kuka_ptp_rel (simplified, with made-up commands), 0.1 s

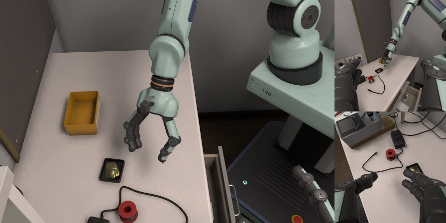R joints 18 23 2 123 48 3 10, 610 -302 142, 52 21 -83, 20 -97 -11, 66, tips 0 -45 177, 15 44 178, -15 44 178. L joints 13 46 5 95 31 95 -79, 589 34 284, -12 -99 -7, -99 13 -4, 152, tips 0 92 177, 15 -91 178, -15 -91 178. Torso joints 478. Camera 924 49 883, -47 -42 -78, -67 74 0

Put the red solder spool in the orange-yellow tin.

R: PTP_REL {A1 -4.72, A2 2.28, A3 -2.75, A4 -1.96, A5 7.93, A6 -3.20, A7 -3.95}
R: GRIP(66.2)
L: PTP_REL {A1 -0.03, A2 -0.07, A3 0.00, A4 0.03, A5 0.02, A6 -0.01, A7 0.04}
